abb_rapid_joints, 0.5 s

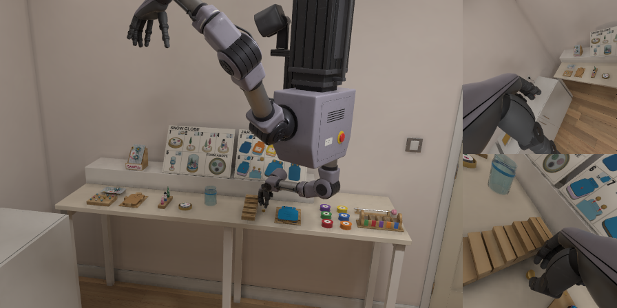R joints -4 3 87 -15 -50 31, 451 -327 906, 0 1 -100, 92 -40 -1, 23, tips 15 28 125, 22 66 125, 5 66 125, -11 40 66, -27 38 59. L joints 25 136 69 -43 93 166, 293 484 1753, 0 0 -100, -100 0 0, 96, tips 15 12 123, 26 -105 124, 5 -106 125, -16 -106 122, -40 -102 103. Torso joints 754. Base. Camera -720 1244 1783, 64 -71 -29, -74 -67 2
T_ROB_R: MoveAbsJ [-4.3,2.8,87.2,-14.7,-49.7,30.8], vmax, fine, tool0;
T_ROB_R: g_MoveTo 23.2;
T_ROB_R: Set_thumb [14.5,27.8,124.5];
T_ROB_R: Set_index [22.2,66.1,125.5];
T_ROB_R: Set_middle [5.0,65.9,125.0];
T_ROB_R: Set_ring [-11.3,40.1,66.0];
T_ROB_R: Set_little [-27.1,37.7,59.2];
T_ROB_L: MoveAbsJ [24.6,135.8,69.2,-43.0,92.7,165.6], vmax, fine, tool0;
T_ROB_L: g_MoveTo 96.0;
T_ROB_L: Set_thumb [15.0,12.0,123.1];
T_ROB_L: Set_index [25.9,-105.4,124.4];
T_ROB_L: Set_middle [5.0,-106.2,125.3];
T_ROB_L: Set_ring [-16.1,-106.4,121.7];
T_ROB_L: Set_little [-39.7,-102.0,103.2];
Set_torso [753.7];
Set_base [0.0,0.0,0.0];

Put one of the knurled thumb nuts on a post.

T_ROB_R: MoveAbsJ [-2.9,0.9,84.1,-23.3,-51.1,42.2], vmax, fine, tool0;
T_ROB_R: g_MoveTo 23.4;
T_ROB_R: Set_thumb [14.6,28.5,124.5];
T_ROB_R: Set_index [22.1,66.2,125.5];
T_ROB_R: Set_middle [5.0,65.2,125.1];
T_ROB_R: Set_ring [-11.5,40.3,65.7];
T_ROB_R: Set_little [-27.3,37.8,58.7];
Set_base [-0.2,0.0,0.0];
